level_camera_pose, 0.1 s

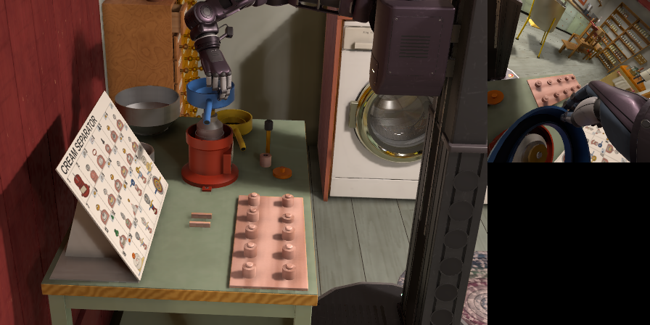R -46 650 1646, 1 100 0, 44 0 -90, 0, tips 12 36 105, 20 45 106, 4 45 105, -9 35 47, -18 36 43. Base. Camera 892, 1 45 89, 100 -2 0
R488662661501600500544500410000t500500500i500500500m500500500r500500500l500500500 B500500500

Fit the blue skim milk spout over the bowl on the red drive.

R487663659500600500544500410000t506536477i495481490m500484490
